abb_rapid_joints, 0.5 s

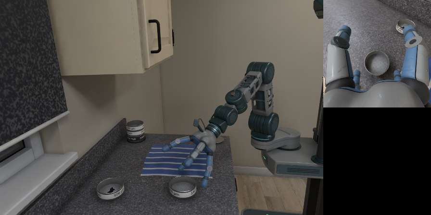R joints -36 -19 7 118 7 -1 139, 534 518 109, 57 61 -55, 26 -76 -59, 160, tips 0 -93 158, 94 0 157, 0 94 157, -94 0 157. Torso joints 532. Base. Camera 415 1273 572, 23 -93 -29, -97 -23 -6
MoveAbsJ [-36.1,-19.1,6.7,118.0,6.8,-1.4,139.4], vmax, fine, tool0;
g_MoveTo 160.4;
Set_thumb [0.0,-93.5,157.6];
Set_index [93.5,0.0,157.4];
Set_middle [0.0,94.1,157.4];
Set_ring [-94.0,0.0,157.5];
Set_torso [532.3];
Set_base [0.0,0.0,0.0];

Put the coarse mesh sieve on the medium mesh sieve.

MoveAbsJ [-36.3,-17.5,16.8,110.3,5.1,-4.2,138.8], vmax, fine, tool0;
g_MoveTo 144.5;
Set_thumb [0.0,-81.1,157.7];
Set_index [80.9,0.0,157.5];
Set_middle [0.0,81.1,157.4];
Set_ring [-81.3,0.0,157.6];
